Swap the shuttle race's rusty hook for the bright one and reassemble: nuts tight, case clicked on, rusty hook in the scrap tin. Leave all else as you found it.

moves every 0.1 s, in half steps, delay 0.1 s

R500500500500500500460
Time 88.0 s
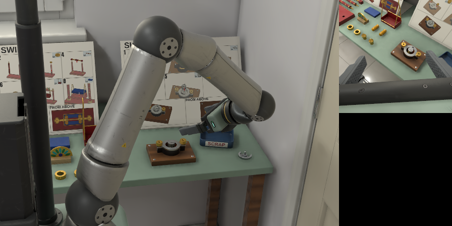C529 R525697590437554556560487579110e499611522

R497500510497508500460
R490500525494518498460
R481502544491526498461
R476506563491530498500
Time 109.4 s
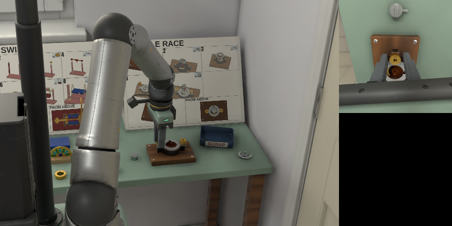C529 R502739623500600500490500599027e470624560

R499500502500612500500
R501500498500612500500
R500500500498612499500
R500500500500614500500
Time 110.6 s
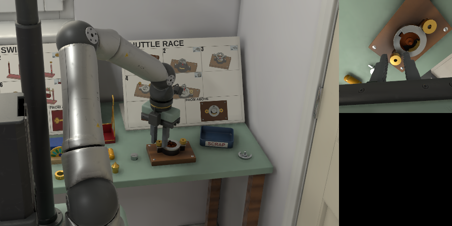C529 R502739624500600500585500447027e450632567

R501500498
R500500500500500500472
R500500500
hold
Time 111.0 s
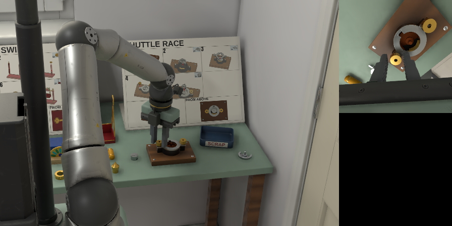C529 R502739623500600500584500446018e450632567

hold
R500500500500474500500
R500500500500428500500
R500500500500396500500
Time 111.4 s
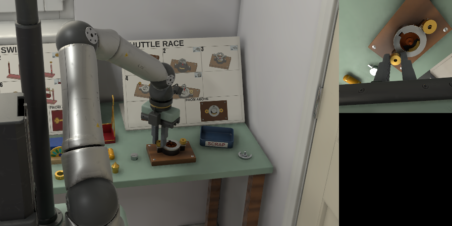C529 R502739623500600500592500460018e453631566

R500500500500388500500
R500500500499388502500
R500500500499388502500
R500500500500388503500
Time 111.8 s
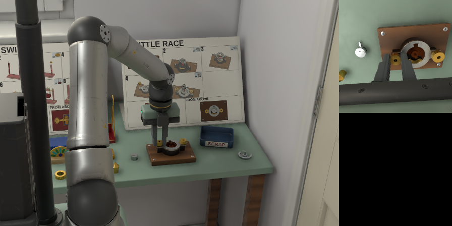C529 R502739623501600499590500543018e461627563

R500500500500388503500e533490488
R500500500500386500500
R500500500500386500500
R500500500499388502500
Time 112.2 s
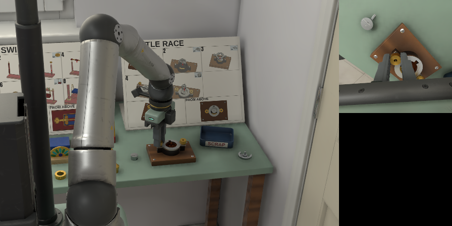C529 R502739623501600500536500593018e466625561

R500500500500388500500
R500500500500388500500
R500500500500388500500
R499500502499388502500
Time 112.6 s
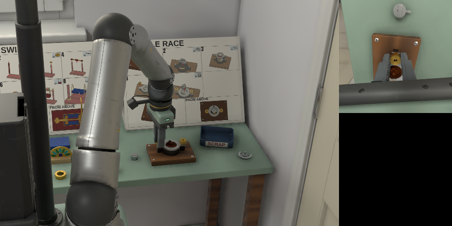C529 R502739623501600500453500588018e474623558

R499500502499388502500
R499500502500388500500e528498492
R499500502500386500500
R499500502500386500500
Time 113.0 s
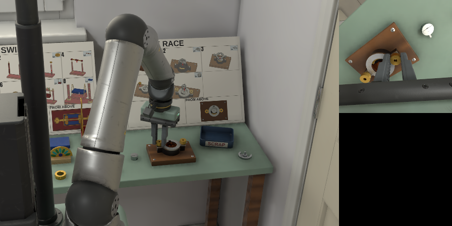C529 R502739623500600500401500511018e483623556

R499500502502388501500
R499500502502388501500
R499500502500388500500
R499500502500388500500e529506493
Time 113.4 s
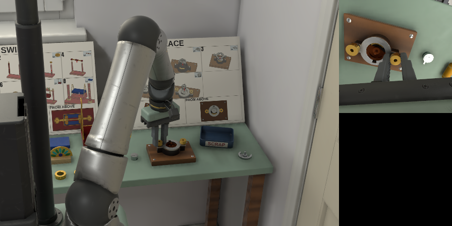C529 R502739623500600500427500431018e491623553

R499500502499388502500
R499500502499388502500
R499500502500386500500
R499500502500386500500
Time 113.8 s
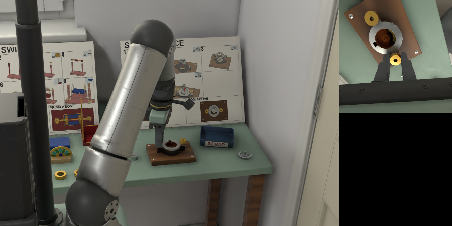C529 R502739623500600500505500400018e498625551

R499500502500388500500
R499500502499388502500e532512493
R499500502499388502500
R499500502502414501500
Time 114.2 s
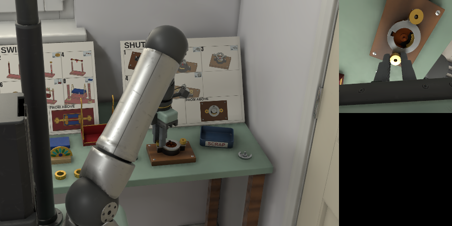C529 R502739623500600499579499439018e506628550

R499500502502460501500
hold
hold
R499500502500500500510
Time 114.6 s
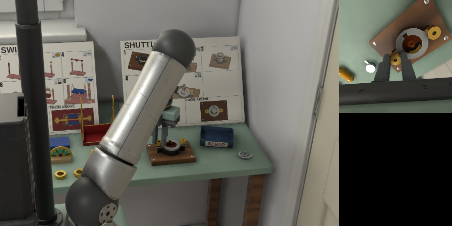C529 R502739623500600500593500464018e508629549

hold
R500500500
hold
R501500498500508500500
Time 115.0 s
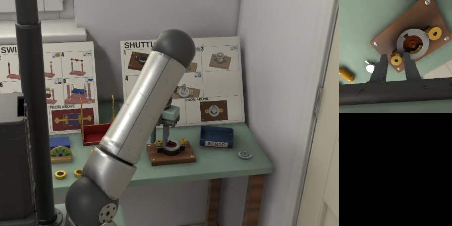C529 R502738624500600500593500464028e508629549

R500500500500548500500
R498500499500592500500
R500500500500610500500
R500500500500612500500
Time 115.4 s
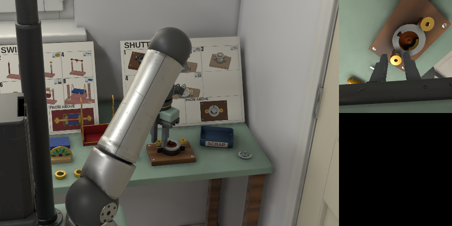C529 R502738623500600500567500426028e503626550

R500500500500612500500
R500500500500612500500
R500500500500612500500
R500500500500612500500e458490509
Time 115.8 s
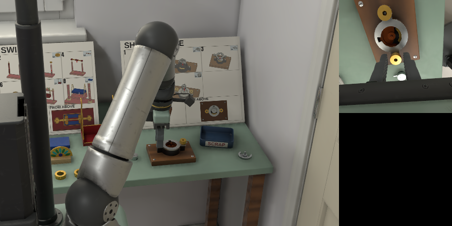C529 R502739624499600500487500401028e495624552

R500498500500614500500
R500500500500612500500
R500500500500612500500
R500500500498612499500
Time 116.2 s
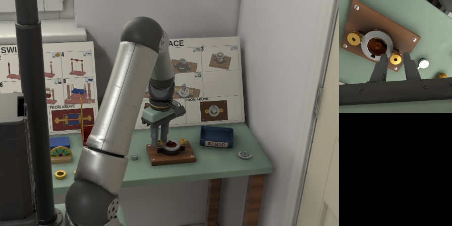C529 R502739624500600501416500445028e487623554

R500500500498612499500
R500500500500612500500
R500500500500612500500
R500500500500614500500
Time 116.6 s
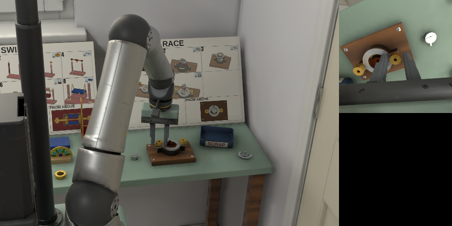C529 R502738624500600500404500528028e480623556

R500500500500612500500
R500500500500612500500e461504512
R500500500500612500500
R500500500500612500500
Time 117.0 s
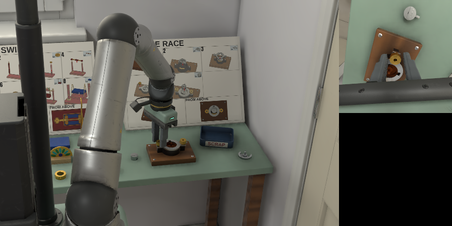C529 R502738624500600500459500591028e473624559

R501502498500612500500
R500502500500612500500
R500500500498612499500
R500500500498612499500
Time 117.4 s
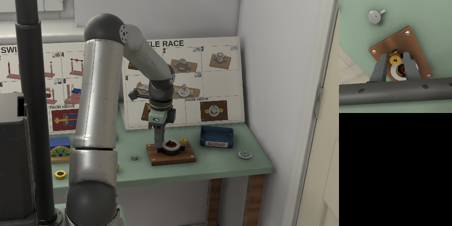C529 R502739623500600500542500591028e466625561

R497500500500612500500e460512514
R500500500500612500500
R500500500501614498500
R500500500501612498500
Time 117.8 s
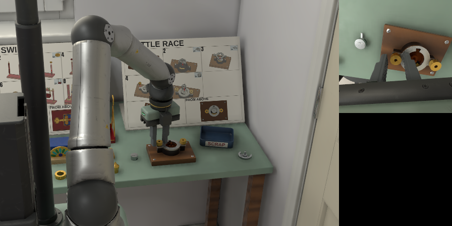C529 R502739624500600499596500527028e457628564

R498500499500612500500
R500502500500604500500
R500500500500564500500
R500500500500522500500
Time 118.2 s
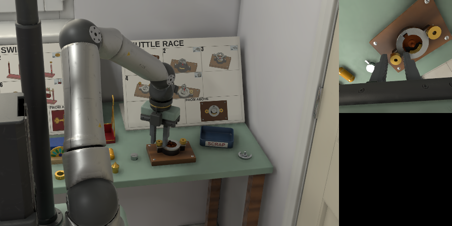C529 R502739623500600500587500450028e451631566

hold
R500500500
R500500500500498500472
hold
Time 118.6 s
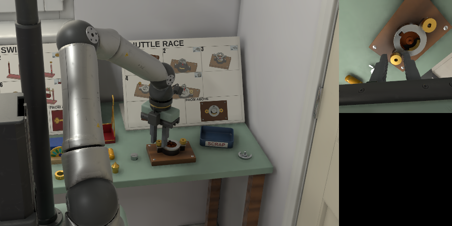C529 R502738624500600500585500447028e451632566

R499500502500500500500
hold
R499500502500492500500
R500500500500452500500
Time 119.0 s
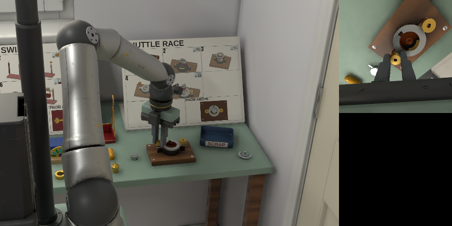C529 R502738623500600500585500447017e451631566

R500500500500410500500e525488492
R499500502500390500500
R499500502500386500500
R499500502500388500500
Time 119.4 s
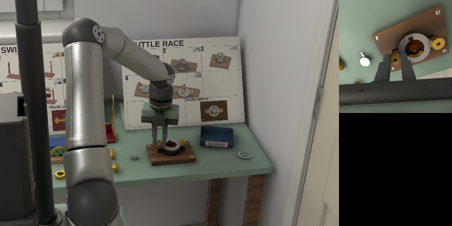C529 R502738623500600500599500512017e458628564

R499500502500388500500
R499500502499386502500
R499500502499386502500
R499500502500388500500
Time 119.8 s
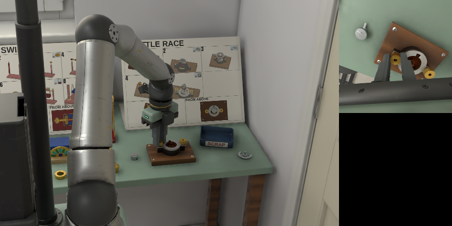C529 R502738623501600499555500583017e466625561

R499500502502388501500
R499500502500388503500
R499500502499388502500e529496490
R499500502500388500500
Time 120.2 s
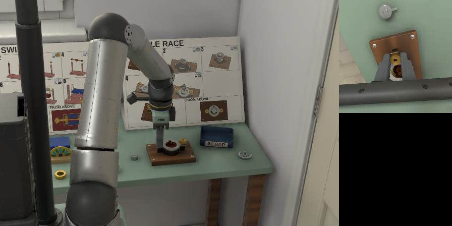C529 R502738623501600500473500596017e473624558

R499500502500388500500
R499500502500388500500
R499500502500386500500
R499500502499386502500
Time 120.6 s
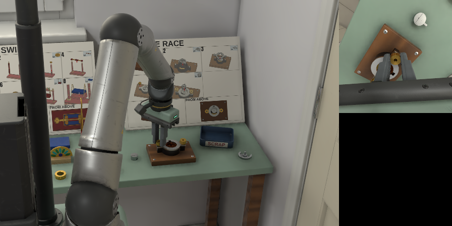C529 R502738623501600500409500542017e481623556

R499500502499388502500
R499498502500388500500e528500492
R499498502500388500500
R499498502500388500500
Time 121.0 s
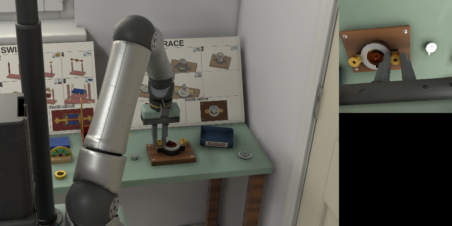C529 R502738623500600500409500458017e488623554

R499498502502386501500
R499498502502386501500
R499498502500388500500
R499498502500388500500
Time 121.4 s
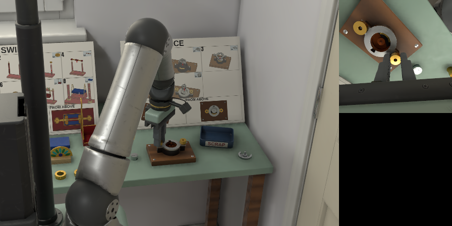C529 R502738623500600500473500404017e496624552

R499498502499388502500e532508493
R499498502499388502500
R499498502500388500500
R499498502500388500500
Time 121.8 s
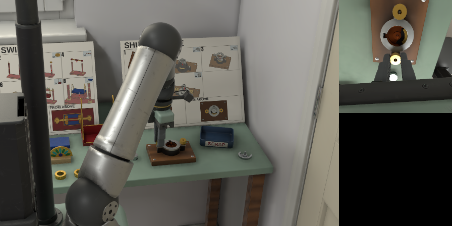C529 R502738623500600500555500417017e503626550

R499498502499396502500
R499498502499436502500
R499498502502478501500
R499498502502496501500
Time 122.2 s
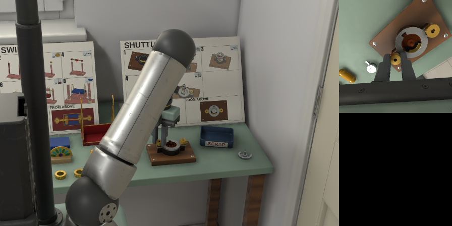C529 R502738623500600499593500462017e508628549

hold
R500500500500500500500
hold
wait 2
R500500500500500500510
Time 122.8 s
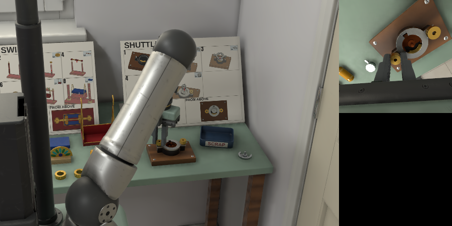C529 R502738623500600500593500465017e508629549

hold
R500500500500504500500
R500500500500540500500
R500500500500586500500
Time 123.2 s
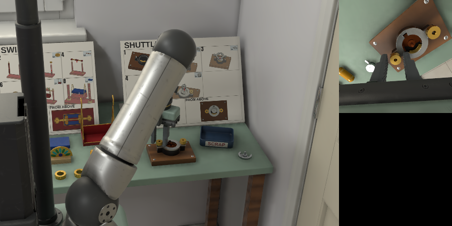C529 R502738623500600500588500453027e507628549

R499500502500608500500
R500498500500612500500
R500500500500612500500
R500500500500612500500
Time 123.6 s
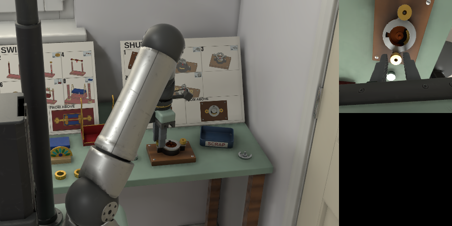C529 R502738623499600500524500403027e500625551

R500500500500612500500
R500500500500612500500
R500500500500612500500
R500500500500614500500e457492511
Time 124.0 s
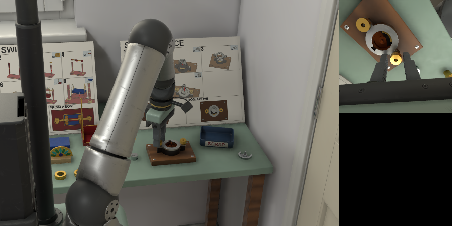C529 R502738624499600500442500419027e493624553

R500500500500614500500
R500500500498612499500
R501500498498612499500
R500500500500612500500
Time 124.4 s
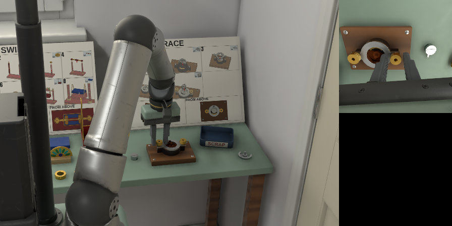C529 R502738624500600500400500492027e484623555

R500500500500612500500
R500500500500612500500
R499500502500612500500
R500500500500612500500
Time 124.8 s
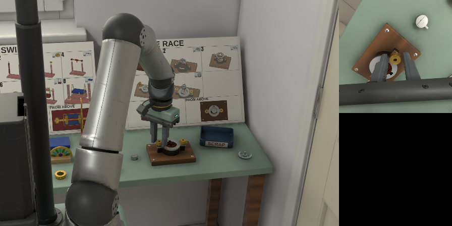C529 R502738624500600500429500570027e477623557

R500500500500612500500
R498502499500612500500
R500502500500612500500e460508514
R500500500500612500500
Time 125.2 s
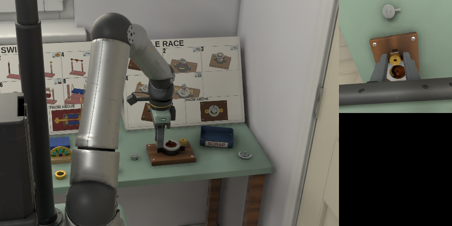C529 R502738623500600500507500600027e470624560

R500500500500612500500
R501500498500614500500
R500500500498612499500
R500500500498612499500
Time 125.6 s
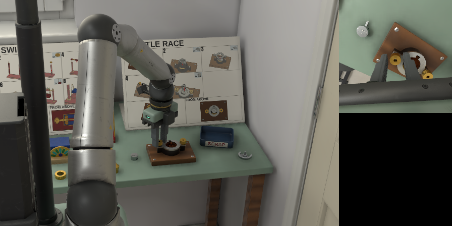C529 R502738623500600499580500559027e462626562

R500502500500612500500
R500502500500612500500
R500500500500612500500
R499500502500610500500e457522514
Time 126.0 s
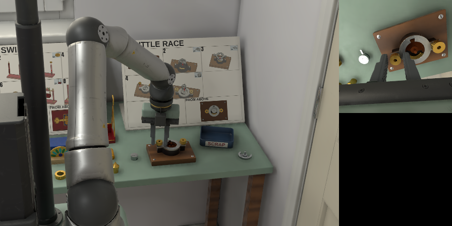C529 R502738624499600500597501477027e455630565

R500500500500574500500
R499500502498528499500
R501500498
hold
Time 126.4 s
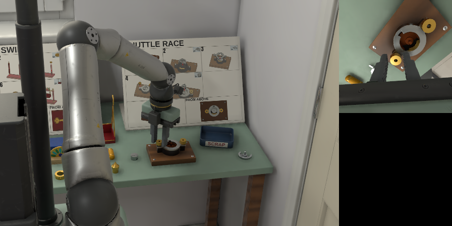C529 R502738624500600499584500446027e451632567

hold
hold
R500500500500500500472
hold
hold
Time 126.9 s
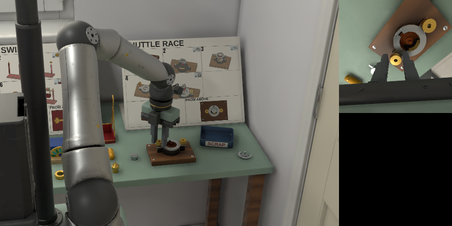C529 R502738623500600499585500447018e451632567

hold
R499500502500482500500
R500500500500438500500
R500500500502402501500
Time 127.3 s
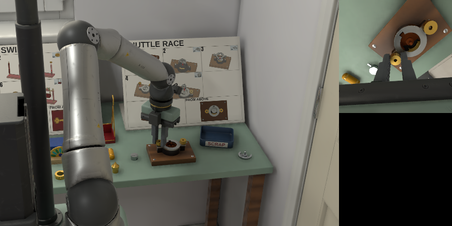C529 R502738623500600499594500466018e453631566

R500500500502388501500
R500500500500386500500
R500498500500388500500
R499498502502388501500
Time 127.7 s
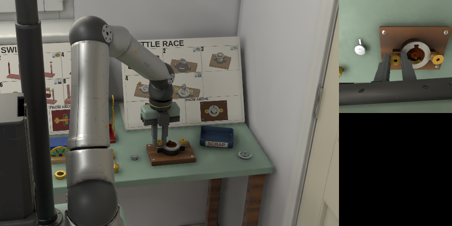C529 R502738623501600499587500549018e461627563

R500498500499388502500
R500498500499388502500
R500498500502388501500
R499498502502388501500e529492490
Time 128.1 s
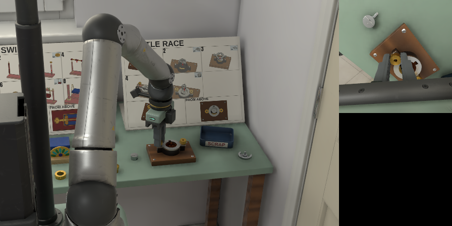C529 R502738623501600500520500598018e469624560

R499498502499388502500
R500498500500386500500
R500498500500386500500
R499498502500388500500
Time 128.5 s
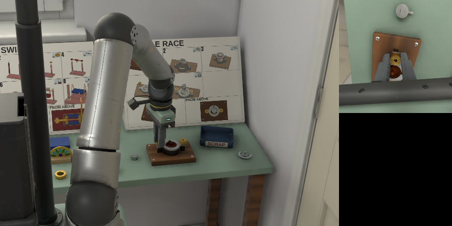C529 R502738623501600500447500585018e474623558

R499498502500388500500
R499498502500388500500
R499498502500388500500
R499496502500388500500
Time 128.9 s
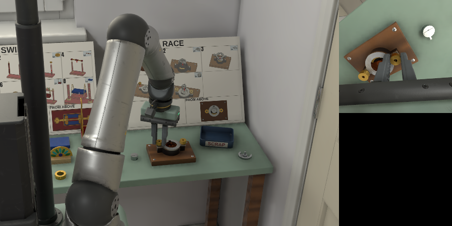C529 R502738623500600500400500504018e484623555

R499496502500388500500
R499496502500386500500e528502492
R499496502500386500500
R499496502500388500500
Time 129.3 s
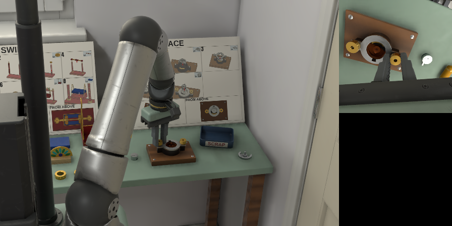C529 R502738623500600500432500427018e491623553

R499496502500388500500
R499496502500386500500
R499496502499388502500
R499496502499388502500
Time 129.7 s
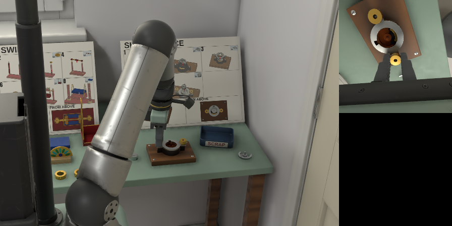C529 R502738623500600500501500400018e496624552

R499496502502388501500e532508490
R499496502502388501500
R500498500500388500500
R500500500499404502500
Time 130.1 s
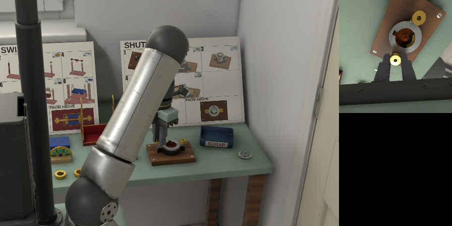C529 R502738624500600500583500444018e506627549

R500500500499448502500
hold
hold
R500488500500504500500
